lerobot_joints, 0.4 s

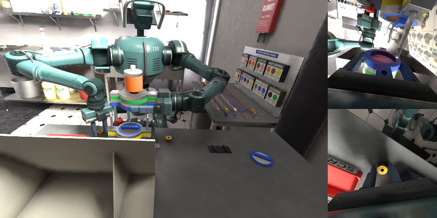R joints 90 64 -105 129 -100 79 -140, 340 -244 837, 0 -1 -100, -43 90 -1, 34. L joints 76 23 -83 77 -15 54 90, 468 -98 1024, -30 -95 -4, 95 -30 0, 94. Torso joints 341. Base. Camera 968 -172 1253, -84 30 -45, 31 95 5
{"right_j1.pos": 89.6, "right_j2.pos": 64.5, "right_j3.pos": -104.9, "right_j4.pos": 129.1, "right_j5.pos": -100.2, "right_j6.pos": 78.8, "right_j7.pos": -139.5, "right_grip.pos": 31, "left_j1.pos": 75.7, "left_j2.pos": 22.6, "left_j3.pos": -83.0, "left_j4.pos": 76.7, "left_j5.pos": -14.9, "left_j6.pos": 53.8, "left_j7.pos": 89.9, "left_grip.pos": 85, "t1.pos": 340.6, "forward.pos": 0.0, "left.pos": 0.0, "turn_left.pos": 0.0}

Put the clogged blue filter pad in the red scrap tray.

{"right_j1.pos": 94.7, "right_j2.pos": 64.5, "right_j3.pos": -101.4, "right_j4.pos": 130.2, "right_j5.pos": -93.3, "right_j6.pos": 83.8, "right_j7.pos": -135.8, "right_grip.pos": 31, "left_j1.pos": 74.2, "left_j2.pos": 33.6, "left_j3.pos": -82.2, "left_j4.pos": 88.4, "left_j5.pos": -14.4, "left_j6.pos": 53.5, "left_j7.pos": 89.9, "left_grip.pos": 76, "t1.pos": 340.1, "forward.pos": -0.1, "left.pos": 0.1, "turn_left.pos": 0.0}
